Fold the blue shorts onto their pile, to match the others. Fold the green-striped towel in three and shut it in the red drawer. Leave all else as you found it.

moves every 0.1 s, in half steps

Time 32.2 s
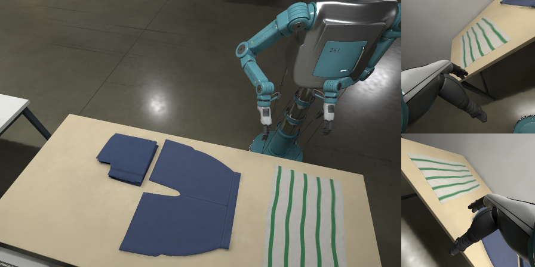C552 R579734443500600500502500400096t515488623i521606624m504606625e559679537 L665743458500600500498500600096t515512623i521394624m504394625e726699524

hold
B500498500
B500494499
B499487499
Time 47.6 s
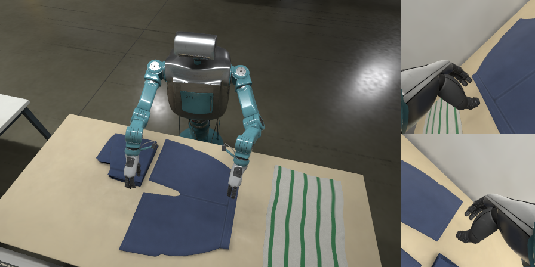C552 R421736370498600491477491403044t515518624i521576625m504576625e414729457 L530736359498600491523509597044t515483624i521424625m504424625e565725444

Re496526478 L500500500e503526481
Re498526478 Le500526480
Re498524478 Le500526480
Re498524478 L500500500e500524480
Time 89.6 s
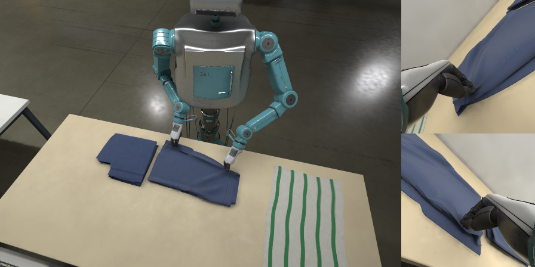C552 R460771443493598483464482409000t513547623i522549625m504546624e437709536 L531770404491598484547518586000t512451622i521457623m502452625e606702470

R504504522492500503500 L510504517492500505500
R504504524490500503500 L510504519492500505500
R504504522492500503500 L508504517492500503500
R504504518494500503500 L505504516494500503500
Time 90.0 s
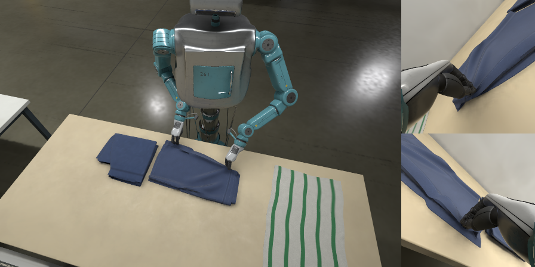C552 R461772447491597478464476410000t513547623i522549625m504546624e438707540 L533771408488597479547524585000t512451622i521457623m502452625e608704476

R503502510496500502500 L503502510496500502500
R500502504 L502500502
hold
hold
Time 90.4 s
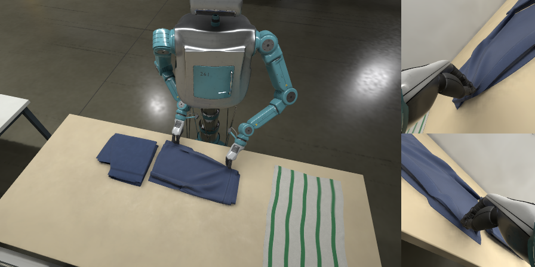C552 R461773449490597476464474410000t513547623i522549625m504546624e439706542 L534771409487597477547526585000t512451622i521457623m502452625e608705478

hold
hold
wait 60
R500496500t506526486i497480490m501493495 L500498500t507477488i498514492m503509495
R500492500t504511494i499495497m500503499 L500494500t505492495i500499500m502500498
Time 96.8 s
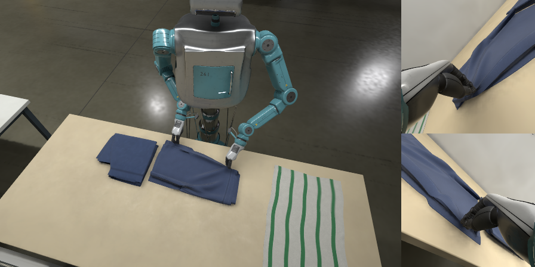C552 R461772449490597476464474410000t513548623i522549625m503546624e439706542 L534771409487597477547526585000t512451622i521456623m503451625e608705478

R500490500t502487500i500512501m501516501 L500490500t503514502i501484503m501488501
R500490500t503479501i500518500m501519501 L500488500t504519502i501477502m500483501
R500484500i500514501m500515502 L504484502t503523503i501481502m500487501
R500476500t500486502i499510500m501510501 L510476503t503518502i500484501m501490500
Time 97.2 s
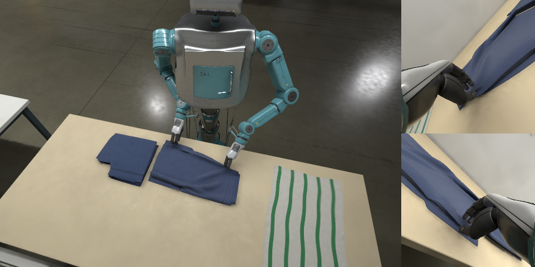C552 R461769448490597476464474410021t516529624i522566626m503565625e439706542 L534768409487597477547526585019t515470624i522436625m504435625e609704478

R500464498 L522458500t500509501
R499454494t500496500 L534444497
R497450490e490498499 L551440491
R497454486m500501500e490500495 L563444484
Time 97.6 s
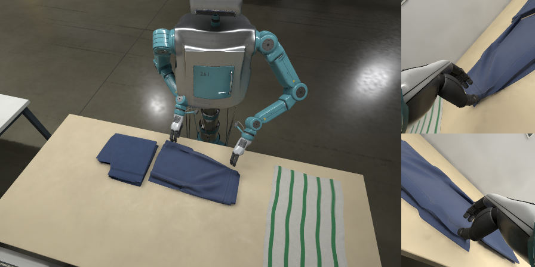C552 R461760447490597476464474410030t515524624i521569626m504569625e437705543 L543756408487597477547526585030t515476625i521431625m504431625e618697477

R496462480e493506489 L566454478
R496472478 L562470476
R497486486 L539486482
R497496494 L515494493
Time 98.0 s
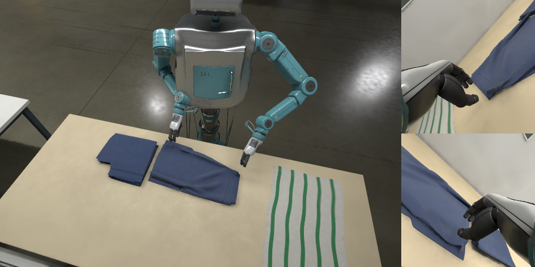C552 R460755444490597476464474410030t515524624i521569626m504569625e436706541 L553751404487597477547526584030t515476625i521431625m504431625e626688476

hold
hold
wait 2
L498502500
hold
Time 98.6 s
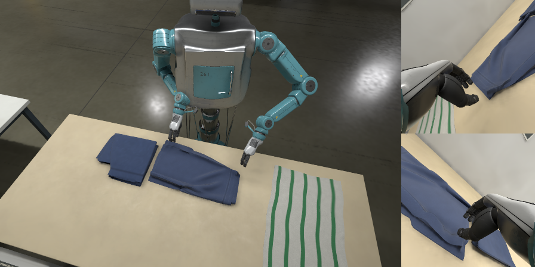C552 R460755444490597476464474410030t515524624i521569626m504569625e436706541 L553751404487597477547526585030t515476625i521431625m504431625e627688476

hold
hold
B499502498
B499509491
B500520481
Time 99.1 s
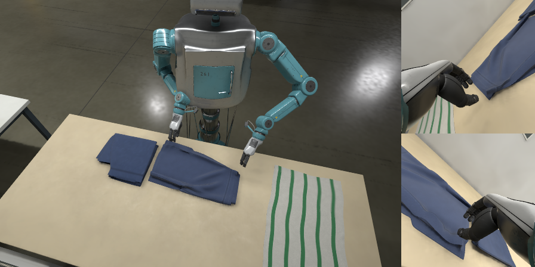C552 R460755444490597476464474410030t515524624i521569626m504569625e438706542 L553751404487597477547526584030t515476625i521431625m504431625e628688475

B501532472
B501542463
B501550455
B501556449
